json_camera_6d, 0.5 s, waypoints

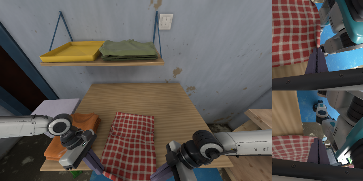R 75 361 369, -55 76 34, -5 38 -92, 1. L -156 342 391, 41 87 28, -14 36 -92, 2. Base. Head 0 40. Camera 1384, 0 -77 -64
{"right": {"position": [0.075, 0.361, 0.369], "rotation": [0.833, 0.526, 0.172, -0.049, 0.379, -0.924], "gripper": 0.001}, "left": {"position": [-0.156, 0.342, 0.391], "rotation": [0.902, -0.335, -0.273, -0.143, 0.363, -0.921], "gripper": 0.002}, "base": [0.000, 0.000, 0.000], "head": [-0.001, 0.700]}

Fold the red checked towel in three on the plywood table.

{"right": {"position": [0.075, 0.365, 0.365], "rotation": [0.833, 0.527, 0.169, -0.048, 0.374, -0.926], "gripper": 0.001}, "left": {"position": [-0.157, 0.346, 0.386], "rotation": [0.904, -0.334, -0.265, -0.146, 0.341, -0.929], "gripper": 0.002}, "base": [-0.001, 0.000, 0.000], "head": [-0.001, 0.700]}
